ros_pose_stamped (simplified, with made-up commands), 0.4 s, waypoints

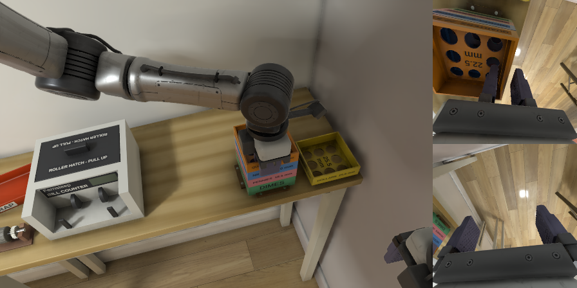R 517 30 172, 0 0 -100, 0 -100 0, 94. L 402 316 110, 0 0 -100, 3 -100 0, 24. Camera 294 -33 620, 3 64 -77, 98 -18 -11
right_pose: {position: {x: 0.5168, y: 0.0296, z: 0.1721}, orientation: {x: 1.000, y: 0.000, z: 0.000, w: 0.000}}
right_gripper: {position: 0.0940}
left_pose: {position: {x: 0.4017, y: 0.3164, z: 0.1102}, orientation: {x: -1.000, y: -0.015, z: 0.000, w: 0.000}}
left_gripper: {position: 0.0239}

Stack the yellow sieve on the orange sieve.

right_pose: {position: {x: 0.5169, y: 0.0297, z: 0.1721}, orientation: {x: 1.000, y: 0.000, z: 0.000, w: 0.000}}
left_pose: {position: {x: 0.4054, y: 0.3160, z: 0.1483}, orientation: {x: -1.000, y: -0.016, z: -0.001, w: 0.000}}
left_gripper: {position: 0.0242}
